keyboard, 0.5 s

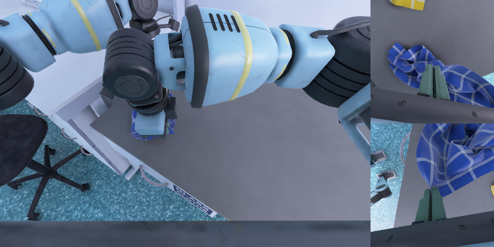R -52 341 229, 10 98 17, 3 -17 98, 2. L -76 346 420, 15 98 -9, 42 -15 -90, 2. Base. Head 0 54. Camera 1263, 0 81 58, 100 0 0

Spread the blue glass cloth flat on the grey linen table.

R> d34 r47 w3 i3 q17 l3 x2 L> a11 r47 s8 q8 l4 x2
